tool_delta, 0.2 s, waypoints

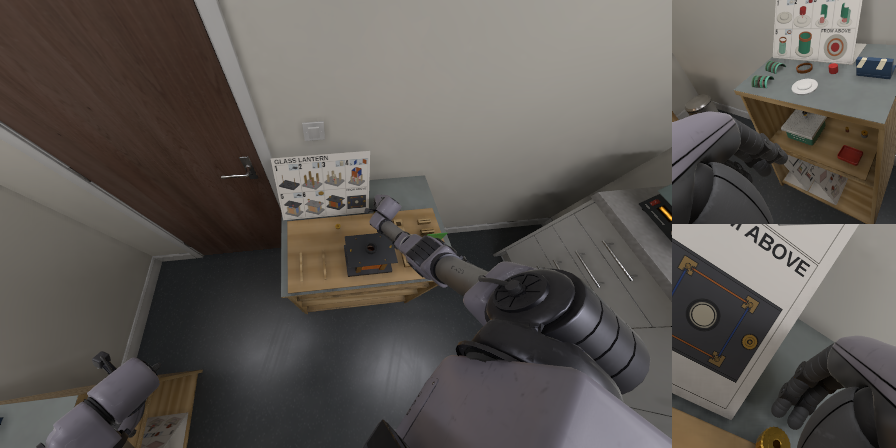R 197 932 564, 0 100 -1, 7 1 100, 40, tips 15 19 124, 23 74 125, 5 74 125, -11 40 66, -27 37 60. L -479 662 -106, -25 94 23, 53 -7 84, 96, tips 15 12 123, 26 -105 124, 5 -106 125, -16 -106 122, -40 -102 103. Base. Camera 1822, 0 88 47, 100 0 0

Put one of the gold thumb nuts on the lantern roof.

R500500502499500499488t500505500i500494500m500492500r500500500l500501499 L500501500 B500500500
